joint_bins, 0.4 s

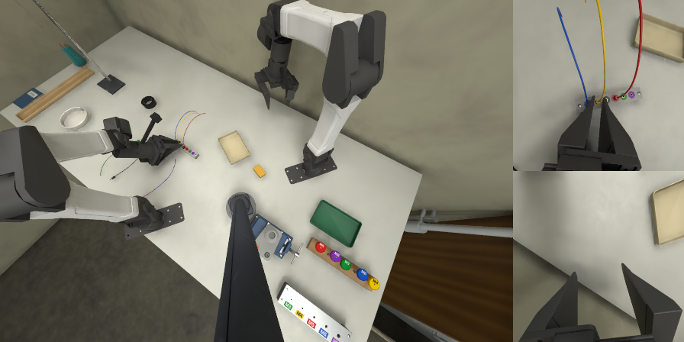R joints 10 6 98 78 87 9, 299 -243 122, -6 5 -100, -1 100 5, 75. L joints 1 -3 146 23 54 112, 318 161 30, 18 -59 -78, -96 -28 0, 14. Camera -107 -18 619, 34 -12 -93, -32 -95 0

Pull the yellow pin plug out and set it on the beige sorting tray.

128 128 128 128 128 128 255 128 128 128 128 128 128 0
